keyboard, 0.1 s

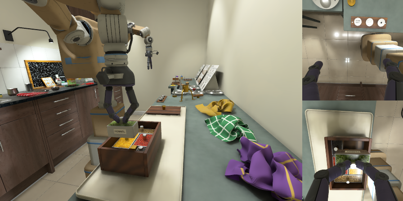R -93 143 379, -2 100 1, -97 -2 25, 6, tips 0 -11 145, 0 12 146. L -11 17 1314, 0 100 0, -18 0 -98, 126, tips 0 75 146, 0 -74 147. Base. Camera 295, -1 24 97, 100 5 0

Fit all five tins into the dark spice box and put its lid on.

R> a3 f4 s5 x6
